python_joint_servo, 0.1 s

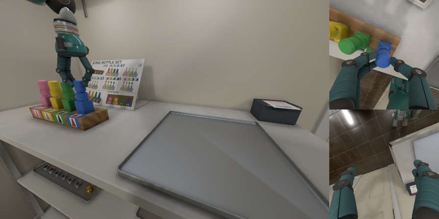R joints -16 141 45 87 -44 96 117, 398 -316 367, 1 0 -100, 0 100 0, 126, tips 0 -75 146, 12 74 147, -12 74 147. L joints 71 121 -70 105 -69 80 -51, 304 557 163, -2 1 -100, 60 -80 -2, 22, tips 0 19 144, 12 -21 146, -12 -20 146. Torso joints 474. Base. Head 39 20. Camera 180 59 207, 73 59 -34, 63 -78 0
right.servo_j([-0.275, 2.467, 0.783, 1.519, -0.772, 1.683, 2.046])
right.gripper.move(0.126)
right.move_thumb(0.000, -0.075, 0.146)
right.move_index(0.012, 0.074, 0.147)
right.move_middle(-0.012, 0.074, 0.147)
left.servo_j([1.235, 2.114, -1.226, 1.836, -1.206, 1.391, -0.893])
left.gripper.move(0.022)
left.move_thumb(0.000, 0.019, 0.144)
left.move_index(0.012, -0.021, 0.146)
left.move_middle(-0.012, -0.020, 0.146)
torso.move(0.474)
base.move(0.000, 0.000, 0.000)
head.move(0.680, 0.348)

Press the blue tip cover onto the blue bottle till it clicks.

left.servo_j([1.230, 2.116, -1.234, 1.844, -1.211, 1.376, -1.052])
left.gripper.move(0.008)
left.move_thumb(0.000, -0.009, 0.130)
left.move_index(0.012, 0.003, 0.137)
left.move_middle(-0.012, 0.004, 0.136)
